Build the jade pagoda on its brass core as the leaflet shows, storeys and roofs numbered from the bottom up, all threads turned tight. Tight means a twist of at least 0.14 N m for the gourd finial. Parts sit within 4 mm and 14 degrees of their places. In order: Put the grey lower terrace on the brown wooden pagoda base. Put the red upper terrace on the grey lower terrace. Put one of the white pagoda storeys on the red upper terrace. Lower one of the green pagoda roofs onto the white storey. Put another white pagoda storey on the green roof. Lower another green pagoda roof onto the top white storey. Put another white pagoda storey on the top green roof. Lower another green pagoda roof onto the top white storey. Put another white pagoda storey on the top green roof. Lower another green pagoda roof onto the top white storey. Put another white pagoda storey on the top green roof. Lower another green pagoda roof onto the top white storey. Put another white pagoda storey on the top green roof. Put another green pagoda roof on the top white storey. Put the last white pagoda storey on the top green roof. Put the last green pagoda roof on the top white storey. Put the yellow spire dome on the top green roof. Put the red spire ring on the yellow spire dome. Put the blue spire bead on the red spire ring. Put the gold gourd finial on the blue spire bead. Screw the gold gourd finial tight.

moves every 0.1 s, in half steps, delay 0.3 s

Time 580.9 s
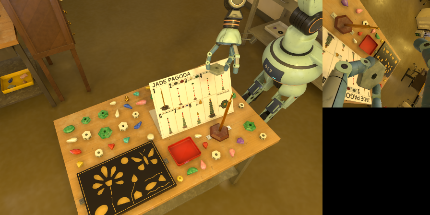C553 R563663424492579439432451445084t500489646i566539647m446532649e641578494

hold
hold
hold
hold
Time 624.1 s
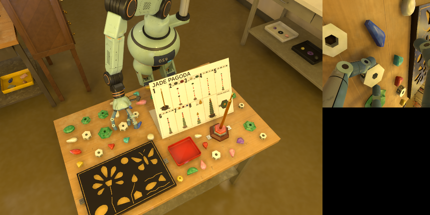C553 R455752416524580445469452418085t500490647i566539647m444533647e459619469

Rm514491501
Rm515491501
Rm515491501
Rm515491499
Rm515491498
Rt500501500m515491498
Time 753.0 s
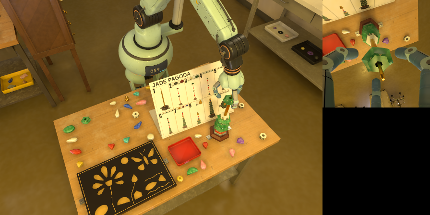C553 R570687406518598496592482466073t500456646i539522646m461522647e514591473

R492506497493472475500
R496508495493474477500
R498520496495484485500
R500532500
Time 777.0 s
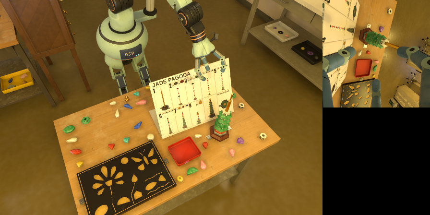C553 R552676432540586468514460410080t500452647i542524647m458524647e475589514

R436486576511498515500
R446516568510498513500
R453552560510498513500
R458582553511498515500
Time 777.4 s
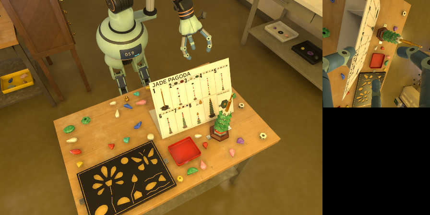C553 R535662452531592476520469407080t500452647i542524647m458524647e463578529

R469604541511496515500
R478620533511496515500
R482630524511498515500
R488630517511498515500
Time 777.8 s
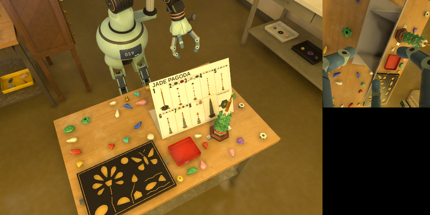C553 R525675465522596483524477406080t500452647i542524647m458524647e458575534

R493632512511496515500
R496632511509496514500
R495630509508498512500
R495624509507498510500
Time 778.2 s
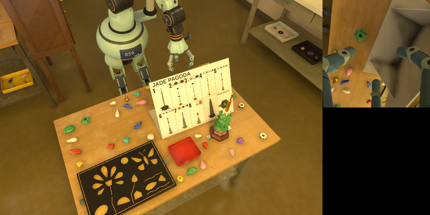C553 R521703470512599492528489405080t500452647i542524647m458524647e467581524

R494606507506498508500
R493586508503498507500
R492562511502500504500
R494536510501500502500
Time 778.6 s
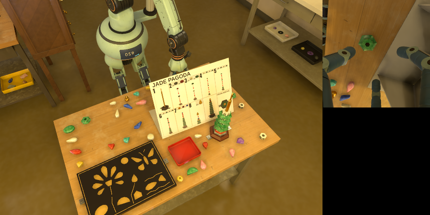C553 R519731473503600498531497405080t500452647i542524647m458524647e480595511

R495516504
R498506501
hold
hold
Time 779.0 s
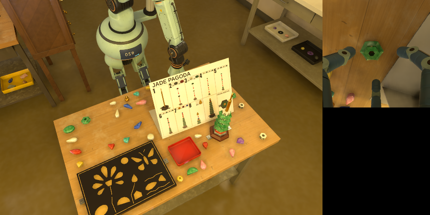C553 R518742474500600500531500405080t500452647i542524647m458524647e486604505

R497510504t500506499i495497498m505497498
R493520508500498500500t500511492i490494490m511494490
R493524508t500512490i490494490
R495524504t500512488i489494489m511494489
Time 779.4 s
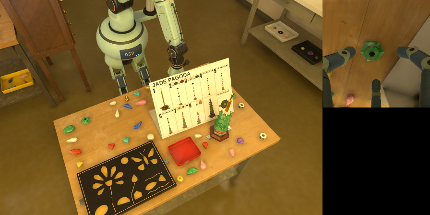C553 R517743475500600500531500405080t500452647i541524647m458524647e486604505

R497524504t500509494i499500500m500500501
R498524501t500502501i497498501m503499501
R498522501t500498502i497498497m503499497
R500518500t500497499i498498495m502499494
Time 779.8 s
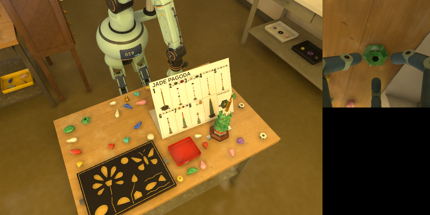C553 R516747476500600500532500405053t500465637i530517637m470517637e488607503

R502516499t500500496i499499496m501499496
R500514500t500502496i499499498m501499498
R500512500t500503498
R500510500t500504500i498499500m502499500
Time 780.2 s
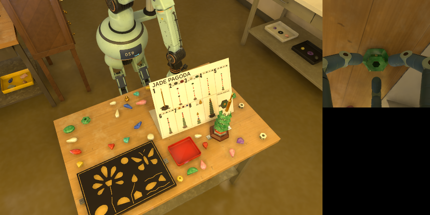C553 R516752476500600500532500405047t500467635i526515633m474516633e489610501

R500508500t500500501i498499499m502499499
R500506500t500501500i495497498m505497498
Ri499499500m502499500
Rt500502500i501501501m499500501
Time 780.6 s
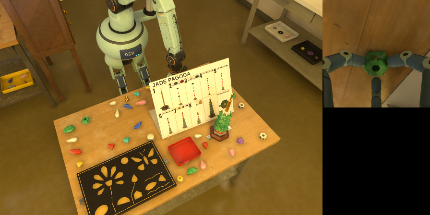C553 R516755476500600500532500405043t500470633i525514632m475515632e490612500

hold
Rt500501500
Rt500505500i496498500m504498500
Rt500505500
Rt500505500
Rt500504500i496498500m504498500
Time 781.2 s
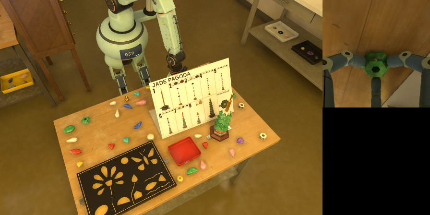C553 R516756476500600500532500405040t500471633i524514633m476514633e491613500

Ri496498500m504498500
Rt500500499i496498500m500499500
Ri498499499m502499499
Rt500502498i496497497m505497497
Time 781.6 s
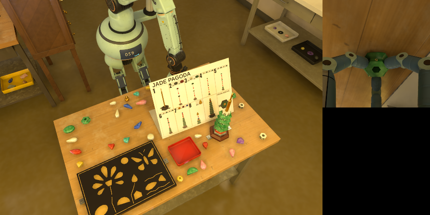C553 R516755476500600500532500405030t500477633i520512633m480512633e491613500

Rt500504498i495497496m507496496
Rt500503498i496498497m505497497
hold
R500492500
R500482500
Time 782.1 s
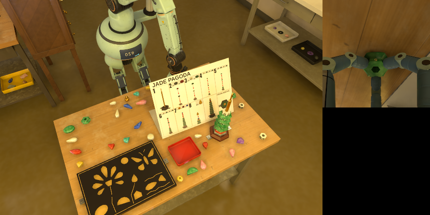C553 R516756476500600500532500405028t500477632i519510632m481511632e491613500

R500468500
R500454500i496498498
R501434502500502500500m505498497
R499412503500506500500
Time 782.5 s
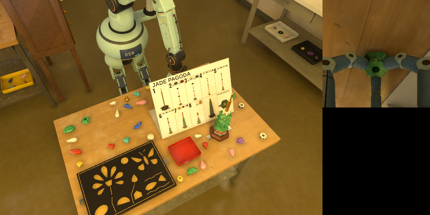C553 R516754476500600500532500405028t500477632i519510632m481510632e490611501

R498392501501508502500t500503499i495497497m506497497
R499376498501510502500t500504499i494497497
R501366493502512499500m506496497
R501366484502512499500t500504498
